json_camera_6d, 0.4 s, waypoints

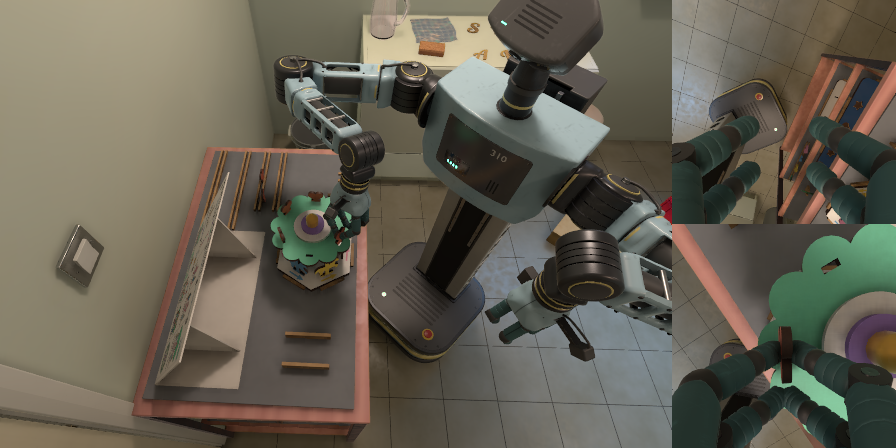R 19 11 871, -13 68 73, -83 -47 29, 0, tips 19 -7 130, 19 9 131, -19 5 130, -19 -5 130. L 304 169 638, 0 54 84, -94 28 -18, 33, tips 19 25 131, 19 -25 131, -19 -25 131, -19 25 131. Base. Camera 936, 0 -54 -84
{"right": {"position": [0.019, 0.011, 0.871], "rotation": [-0.541, 0.566, -0.623, -0.831, -0.473, 0.293], "gripper": 0.000, "thumb": [0.019, -0.007, 0.130], "index": [0.019, 0.009, 0.131], "middle": [-0.019, 0.005, 0.130], "ring": [-0.019, -0.005, 0.130]}, "left": {"position": [0.304, 0.169, 0.638], "rotation": [0.333, 0.794, -0.508, -0.943, 0.282, -0.177], "gripper": 0.033, "thumb": [0.019, 0.025, 0.131], "index": [0.019, -0.025, 0.131], "middle": [-0.019, -0.025, 0.131], "ring": [-0.019, 0.025, 0.131]}, "base": [0.000, 0.000, 0.000]}

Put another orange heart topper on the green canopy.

{"right": {"position": [0.022, 0.016, 0.877], "rotation": [-0.540, 0.564, -0.625, -0.832, -0.468, 0.297], "gripper": 0.000, "thumb": [0.019, 0.016, 0.116], "index": [0.019, -0.027, 0.105], "middle": [-0.019, -0.027, 0.105], "ring": [-0.019, 0.027, 0.105]}, "left": {"position": [0.304, 0.169, 0.638], "rotation": [0.333, 0.794, -0.509, -0.943, 0.283, -0.177], "gripper": 0.033, "thumb": [0.019, 0.024, 0.131], "index": [0.019, -0.025, 0.131], "middle": [-0.019, -0.025, 0.131], "ring": [-0.019, 0.024, 0.130]}, "base": [0.000, 0.000, 0.000]}
